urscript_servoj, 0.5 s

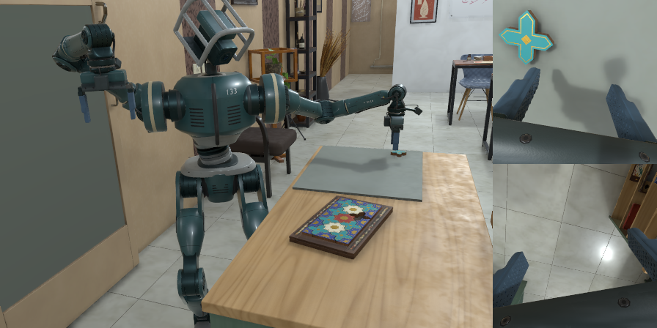R joints -25 134 46 93 -49 98 -147, 412 -290 1153, 0 0 -100, 0 100 0, 110. L joints -60 44 91 82 -116 108 12, 2 714 875, 0 0 -100, 94 -33 0, 74. Torso joints 329. Base. Camera 1574 -29 1384, -94 8 -32, 10 99 -5
servoj([-0.4313, 2.3473, 0.8090, 1.6228, -0.8596, 1.7174, -2.5599]) # right
rq_move(0) # right
servoj([-1.0417, 0.7618, 1.5933, 1.4288, -2.0204, 1.8826, 0.2016]) # left
rq_move(83) # left
set_torso([0.329])
set_base([0.000, 0.000, 0.0000])

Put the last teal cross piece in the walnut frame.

servoj([-0.4317, 2.3461, 0.8081, 1.6255, -0.8611, 1.7155, -2.5592]) # right
servoj([-1.0193, 0.8153, 1.6409, 1.1391, -2.1271, 1.8067, 0.0006]) # left
set_base([0.000, 0.000, 0.0001])
